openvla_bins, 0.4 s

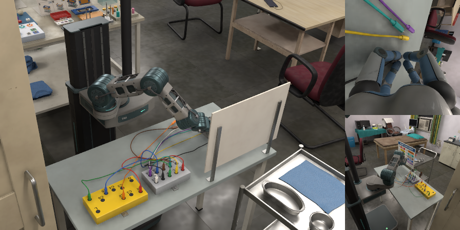R 232 80 2029, 46 19 87, 86 -33 -39, 15, tips 0 -19 156, 15 0 156, 0 15 156, -18 0 156. Base. Camera 1289, 5 -80 -60

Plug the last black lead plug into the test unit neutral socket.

129 114 117 128 128 128 21 128 128 128 128 128 128 128 128 128 128 128 128 128 128 128
